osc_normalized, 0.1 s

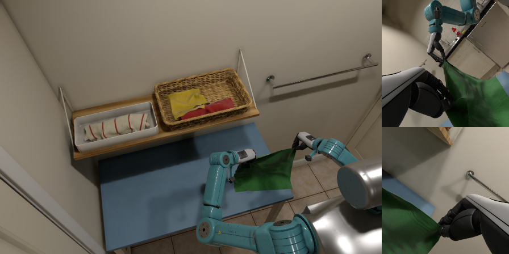R 469 -87 245, 18 14 -97, 98 -2 18, 0, tips 15 46 124, 22 51 126, 5 47 125. L 473 143 228, 21 -32 -92, -11 93 -35, 0, tips 15 -45 122, 22 -54 125, 3 -51 123. Base. Camera -132 550 1386, 60 -14 -79, -27 -96 -3

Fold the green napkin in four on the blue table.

[0.000, 0.000, 0.000, 0.001, 0.005, 0.007, 1.00, 0.000, 0.000, 0.000, 0.000, 0.000, 0.000, 0.000, 0.000, 0.000, -0.001, 0.001, 0.003, 0.000, 0.000, 0.000, 1.00, 0.000, 0.000, 0.000, 0.000, 0.000, 0.000, 0.000, 0.000, 0.000, 0.000, 0.000, 0.000]
